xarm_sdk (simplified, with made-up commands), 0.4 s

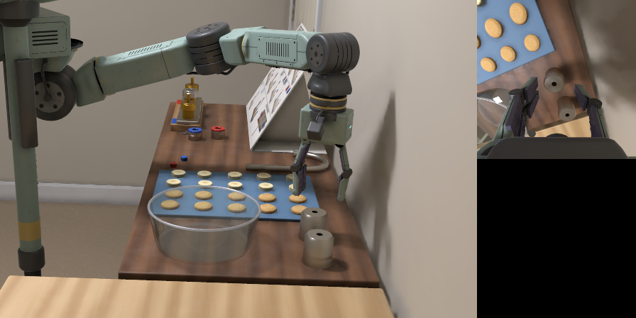R 480 -582 98, 0 0 -100, 51 -86 0, 66. Base. Camera -377 -1419 558, 59 74 -33, 79 -61 5
arm.set_servo_cartesian([480.2, -581.8, 98.2, 179.9, 0.0, 30.6])
arm.set_gripper_position(466)
base.move(0.0, 0.0, 0.0)

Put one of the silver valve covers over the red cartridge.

arm.set_servo_cartesian([477.3, -580.7, 88.7, 179.8, 0.0, 30.6])
